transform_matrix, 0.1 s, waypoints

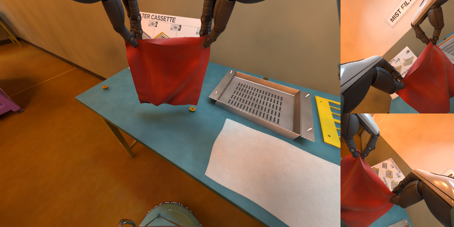R 511 -83 288, 36 10 -93, 90 25 37, 0, tips 14 33 125, 22 46 124, 5 49 125. L 511 83 288, 35 -14 -93, -86 35 -38, 1, tips 16 -34 125, 21 -51 125, 4 -51 126. Base. Head 0 50. Camera 197 0 379, 64 0 -77, 0 -100 0
right matrix: -0.264 0.895 0.358 0.511 0.964 0.245 0.099 -0.083 0.001 0.372 -0.928 0.288; gripper: 0.000; thumb: 0.014 0.033 0.125; index: 0.022 0.046 0.124; middle: 0.005 0.049 0.125
left matrix: -0.373 -0.859 0.351 0.511 -0.928 0.345 -0.141 0.083 0.000 -0.378 -0.926 0.288; gripper: 0.001; thumb: 0.016 -0.034 0.125; index: 0.021 -0.051 0.125; middle: 0.004 -0.051 0.126
base: 0.000 0.000 0.000
head: 0.000 0.871

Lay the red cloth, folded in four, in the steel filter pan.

right matrix: -0.267 0.893 0.363 0.511 0.964 0.248 0.100 -0.083 -0.001 0.376 -0.926 0.288; gripper: 0.001; thumb: 0.017 0.055 0.117; index: 0.019 0.035 0.119; middle: 0.005 0.045 0.123
left matrix: -0.371 -0.862 0.347 0.511 -0.929 0.344 -0.139 0.083 0.000 -0.374 -0.928 0.288; gripper: 0.000; thumb: 0.018 -0.056 0.117; index: 0.020 -0.039 0.120; middle: 0.004 -0.044 0.122
base: 0.022 -0.002 -0.242
head: -0.002 0.872
